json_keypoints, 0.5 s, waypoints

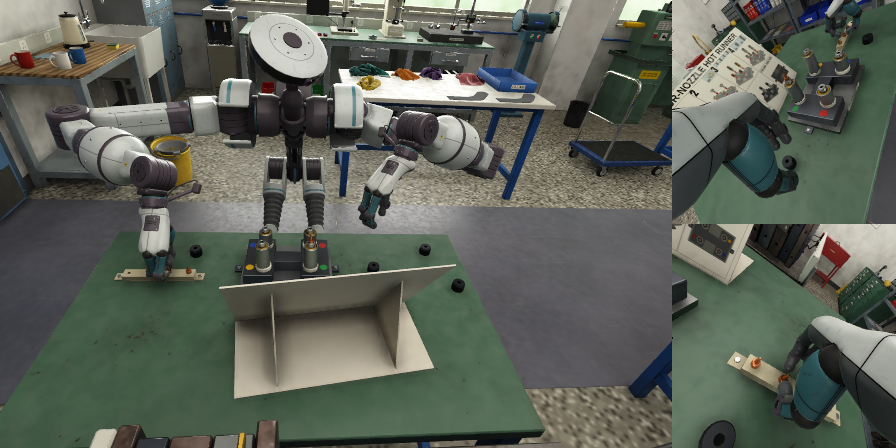R 680 -312 22, 0 0 -100, 100 0 0, 7, tips 24 39 133, 26 78 136, 9 55 93. L 589 237 144, 0 0 -100, -77 64 0, 44, tips 21 -25 153, 34 -90 155, 9 -90 154. Base. Camera 1422 32 717, -81 9 -58, 7 100 6
{"right": {"points": [679.3, -311.5, 141.6, 666.3, -311.7, 21.6, 693.1, -311.7, 21.7], "thumb": [23.8, 39.0, 133.4], "index": [26.3, 77.7, 135.6], "middle": [8.8, 54.6, 92.9]}, "left": {"points": [588.8, 236.6, 264.0, 564.4, 257.1, 144.0, 613.7, 215.9, 144.1], "thumb": [21.4, -25.5, 153.0], "index": [34.0, -89.9, 154.9], "middle": [9.2, -90.4, 154.5]}, "base": [0.0, 0.0, 0.000]}

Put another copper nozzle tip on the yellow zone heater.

{"right": {"points": [679.2, -311.7, 141.6, 669.8, -311.8, 21.5, 689.8, -311.8, 21.6], "thumb": [23.8, 43.9, 133.4], "index": [26.3, 72.7, 135.6], "middle": [8.8, 54.7, 92.3]}, "left": {"points": [589.2, 236.2, 264.4, 563.9, 257.2, 144.5, 614.1, 215.4, 144.3], "thumb": [21.5, -25.2, 153.0], "index": [34.1, -89.9, 154.9], "middle": [9.3, -90.6, 154.4]}, "base": [0.0, -0.2, 0.000]}
